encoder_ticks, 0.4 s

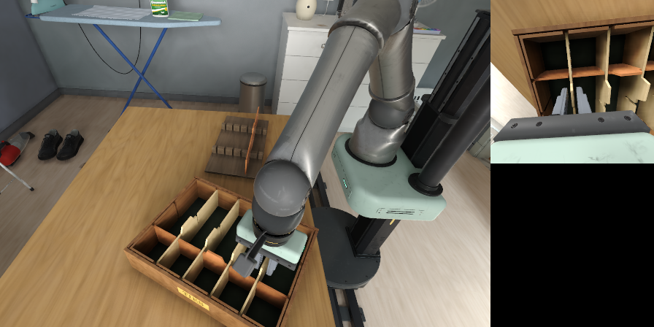R joints -37 38 17 90 -14 54 -4, 412 431 68, 1 0 -100, 90 -45 1, 16. Torso joints 404. Camera 467 672 547, -1 -75 -67, -100 -2 5
1623,2479,2245,3071,1894,2666,1998,16,404

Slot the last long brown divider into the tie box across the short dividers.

1631,2458,2253,3060,1905,2697,1989,16,404
